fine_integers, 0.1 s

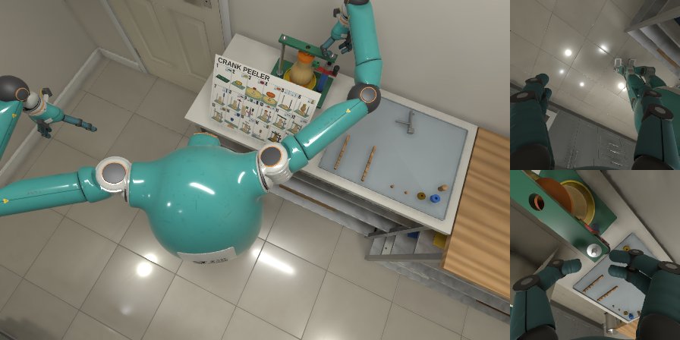R 470 -517 266, 0 1 -100, 26 -97 -1, 35, tips 0 -26 130, 12 26 131, -12 25 130. L 232 430 277, 0 0 -100, 0 -100 0, 126, tips 0 75 145, 12 -74 147, -12 -74 147. Base. Camera -232 -150 1131, 30 -3 -95, -9 -100 0
47000,-51705,26553,-31099,-4042,-4,3499,0,-2648,12978,1152,2597,13052,-1152,2524,13044,23184,43018,27691,31411,2,-23,12610,0,7514,14544,1152,-7404,14655,-1151,-7405,14655,0,0,0

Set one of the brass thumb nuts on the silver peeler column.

47000,-51706,27753,-31106,-4054,-3,3499,0,-2595,12885,1151,2639,13059,-1152,2569,13019,23189,43010,27682,31411,1,-27,12610,0,7514,14544,1152,-7404,14655,-1152,-7404,14655,1,1,0
